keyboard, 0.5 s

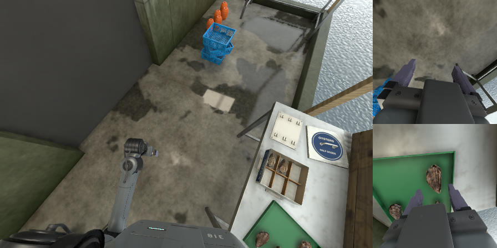R 613 788 -380, 0 100 0, 73 0 -68, 66. L -230 762 112, 0 100 0, 100 0 -10, 94. Base. Camera 871, 0 93 37, 100 0 0

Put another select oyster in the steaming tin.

R> d6 f31 w5
